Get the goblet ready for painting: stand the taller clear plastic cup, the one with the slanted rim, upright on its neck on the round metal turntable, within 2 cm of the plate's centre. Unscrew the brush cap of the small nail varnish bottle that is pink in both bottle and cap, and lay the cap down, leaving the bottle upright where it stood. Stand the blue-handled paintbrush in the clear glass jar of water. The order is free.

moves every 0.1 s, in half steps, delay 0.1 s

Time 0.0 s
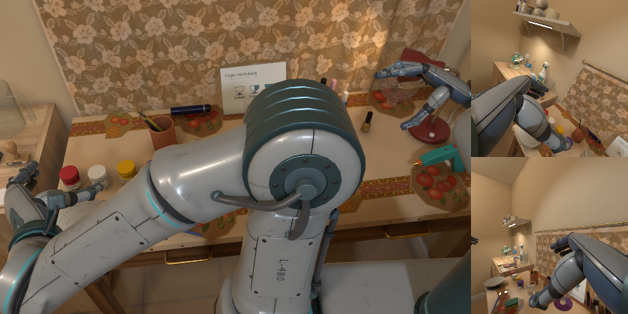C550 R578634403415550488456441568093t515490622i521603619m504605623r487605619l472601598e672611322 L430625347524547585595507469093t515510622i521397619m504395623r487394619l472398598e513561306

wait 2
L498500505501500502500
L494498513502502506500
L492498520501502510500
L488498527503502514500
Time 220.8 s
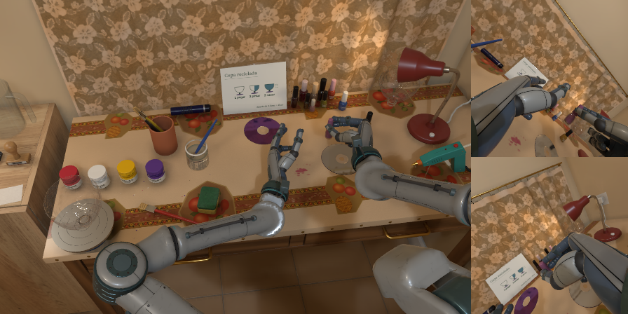C550 R559677428437533570572491569008t515535622i524560622m506558624r492529563l483531556e605620314 L540687418583500556556510418044t572428597i527369603m505367612r485410619l469435601e445670328

Lt489481485m499490490l493464482
Lt496495496i499502502m500497497r500493493l498487489
Lt501502502i498519513m500512509r501505504l501497497
Lt502504504i497537515m500534518r502523514l503509507
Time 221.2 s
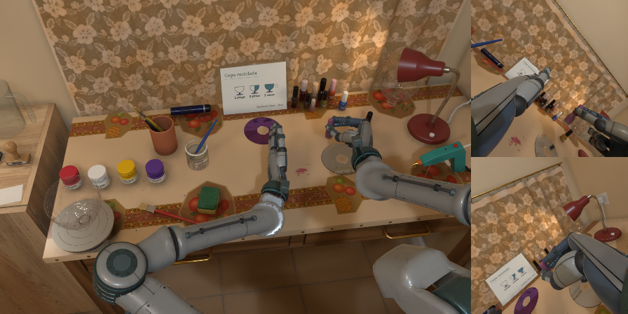C550 R559677428437533570572491569008t515535622i524560622m506558624r492529563l483531556e605620314 L540687418583500556556510418024t559398574i526364598m505353600r483361595l458384585e445670328

Lt502504504i498542509m500545515r503538516l506525512
Lt505505503m500539506r503540509l507535510
Lr502527502l505525504
Li500505499m500510498l502513500
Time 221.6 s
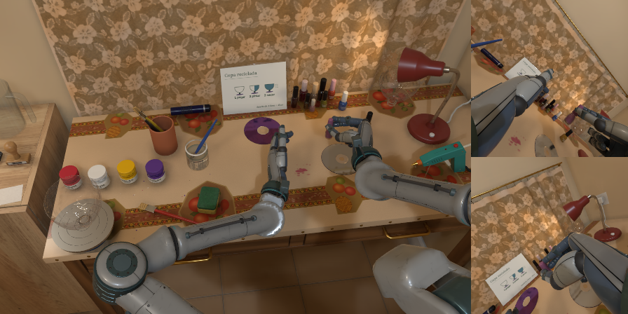C550 R559677428437533570572491569008t515535622i524560622m506558624r492529563l483531556e605620314 L540687418583500556556510418000t562403579i524408610m505402617r486403612l465413597e445670328

Lr500507499l501507499
Li499516497m500517497r501519496l503516497
Lm500517497r501518496l503515497
Li499515496m500516496r501516496l502512497
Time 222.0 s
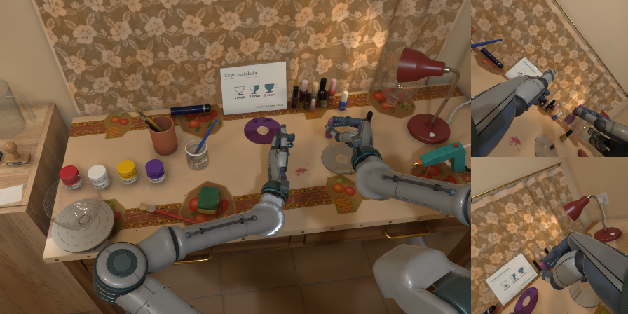C550 R559677428437533570572491569008t515535622i524560622m506558624r492529563l483531556e605620314 L540687418583500556556510418000t564404580i523420609m505416615r487421609l469430595e445670328

Li499514495m500515494r501515494l501512495
Li499513494m500514493r501514493l501511495
Li499512493m500514492r501513492l501511494
Li500511492m500513491r500512491l501510493
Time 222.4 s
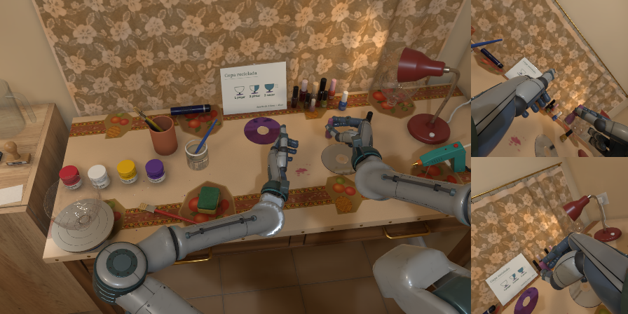C550 R559677428437533570572491569008t515535622i524560622m506558624r492529563l483531556e605620314 L540687418583500556556510418000t564404580i522438602m505436607r488441602l470445590e445670328

Li500511491m500513490r500512490l501509492
Li500512490m500513488r501512489l502509491
Li500512488m500513487r501512487l501510490
Li500511487m500512485r500511486l501510489
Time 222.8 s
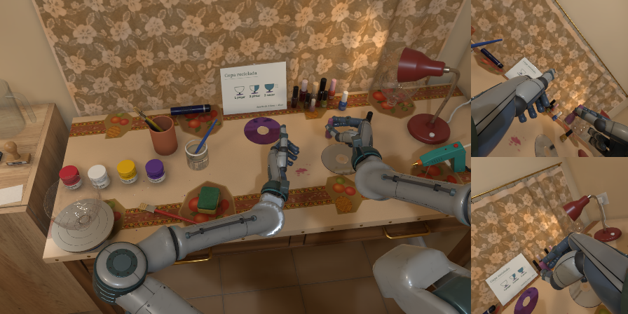C550 R559677428437533570572491569008t515535622i524560622m506558624r492529563l483531556e605620314 L540687418583500556556510418000t564404580i522452590m505453594r489456589l472457579e445670328

Li500499500m501500500r500499500l500499500
Rt500510496i499497499 Lt499500500i499500500m501500500r500499500l500499500
Lt498499500i500500499m500500498r500500499l500499500
Lt496498499i500501497m499501497r500501498l500500499
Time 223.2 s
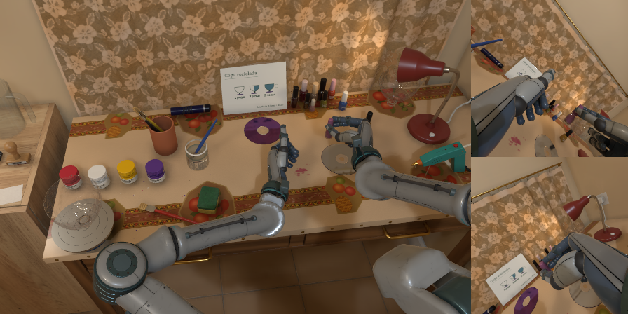C550 R559677428437533570572491569008t515535622i523559622m506558624r492529563l483531556e605620314 L540687418583500556556510418000t563404580i521457585m506458588r489460583l473461575e445670328

Lt495498499i500502496m499501495r500501497l500501499
Lt495498499i500502495m500501495r500501496l500501498
Lt496498499m500501495
Lt496498499i500502494m500502493r500502495l500501497
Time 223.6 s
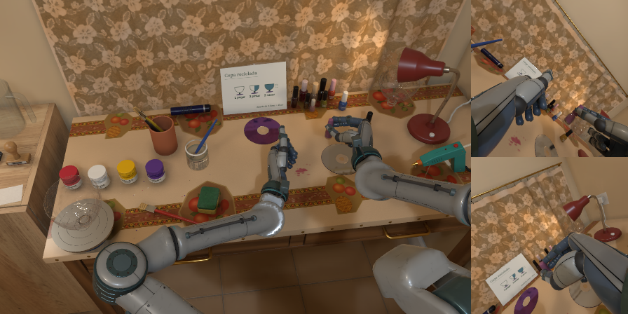C550 R559677428437533570572491569009t515535622i523559622m506558624r492529563l483531556e605620314 L540687418583500556556510418000t558402579i521460579m505460581r489462578l473462573e445670328

Li500501494m500501493r500501495
Li500501494m500501493r500501495l500501497
Li500501494m500501493r500501495
Lt499500500i500501494r500501495l500501497
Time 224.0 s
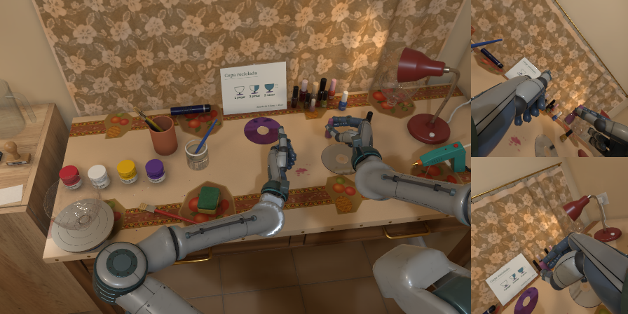C550 R559677428437533570572491569009t515535622i523559622m506558624r492529563l483531556e605620314 L540687418583500556556510418000t555400578i521462574m505463577r489464574l473463570e445670328

Li501501494m500501493r499501495
Li501501494m500501493r499501495l500501497
Li500500494r500501495
Li500500494m500500493r500500495l500501497
